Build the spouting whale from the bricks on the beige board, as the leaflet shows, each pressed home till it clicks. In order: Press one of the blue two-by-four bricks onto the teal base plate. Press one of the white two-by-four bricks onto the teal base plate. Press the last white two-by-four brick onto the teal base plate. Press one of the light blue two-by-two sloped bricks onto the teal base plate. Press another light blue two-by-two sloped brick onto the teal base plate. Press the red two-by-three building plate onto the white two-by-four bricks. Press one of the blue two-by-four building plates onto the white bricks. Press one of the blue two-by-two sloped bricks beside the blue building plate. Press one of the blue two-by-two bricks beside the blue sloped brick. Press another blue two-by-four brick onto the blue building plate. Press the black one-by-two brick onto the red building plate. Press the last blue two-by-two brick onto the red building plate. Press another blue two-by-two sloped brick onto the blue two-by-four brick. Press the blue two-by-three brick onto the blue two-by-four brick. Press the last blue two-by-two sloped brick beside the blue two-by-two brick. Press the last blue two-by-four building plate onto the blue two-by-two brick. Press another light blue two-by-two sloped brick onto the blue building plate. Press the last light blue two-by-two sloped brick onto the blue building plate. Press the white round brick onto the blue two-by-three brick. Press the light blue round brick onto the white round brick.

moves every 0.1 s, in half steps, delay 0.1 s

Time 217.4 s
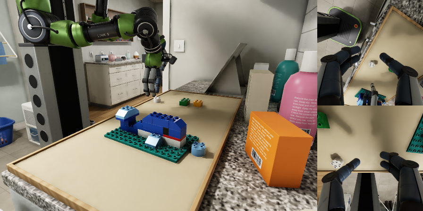C517 R497535429499600495471495404043t500469645i512529647m488530646e407481419 L498520484500600500600500492043t500530645i512471646m488470647e413475539

R512514623502470501500 L500504513
R508510592502478501500
R505506563500484500500
R502504537
hold
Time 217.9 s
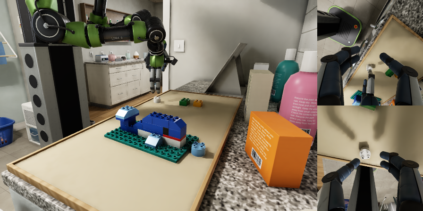C517 R499538450499600494489494401043t500469645i512529647m488530646e412479423 L499521486500600500600500495043t500530645i512471646m488470647e412475539

hold
hold
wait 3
R497500497 L496500499
R495500496 L497500497
hold
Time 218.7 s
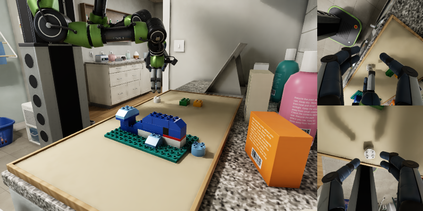C517 R499539451499600494490494401043t500469645i512529647m488530646e412479423 L499521486500600500600500495043t500530645i512471646m488470647e412475539

hold
hold
hold
R500508500502500501500
R500520500
R500534500503500499500
